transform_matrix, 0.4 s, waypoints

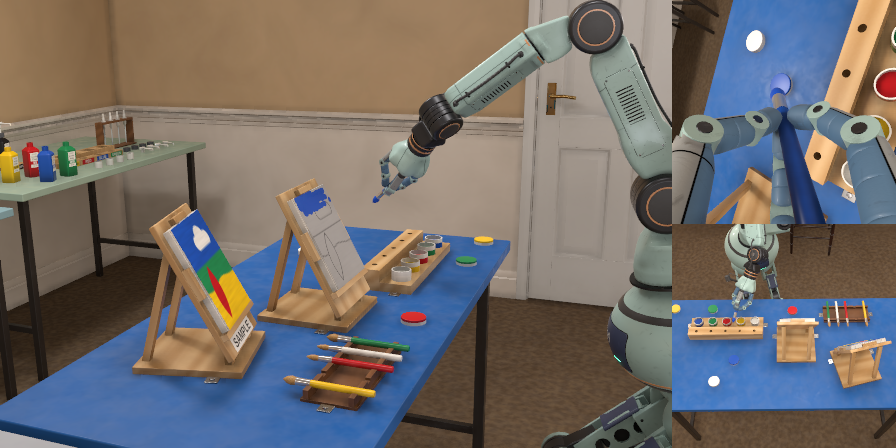R 528 -183 224, 46 -53 -71, -64 35 -68, 5, tips 0 -10 144, 11 5 145, -8 5 144. Base. Camera 427 1634 608, 12 -96 -25, -99 -12 -1
matrix: -0.611 -0.643 0.462 0.528 -0.771 0.349 -0.533 -0.183 0.182 -0.681 -0.709 0.224; gripper: 0.005; thumb: 0.000 -0.010 0.144; index: 0.011 0.005 0.145; middle: -0.008 0.005 0.144
base: 0.000 0.000 0.000

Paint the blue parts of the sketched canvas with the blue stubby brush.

matrix: -0.758 -0.625 0.186 0.499 -0.584 0.523 -0.620 -0.264 0.291 -0.579 -0.762 0.208; gripper: 0.011; thumb: 0.002 0.008 0.133; index: -0.016 -0.009 0.124; middle: 0.011 -0.010 0.128
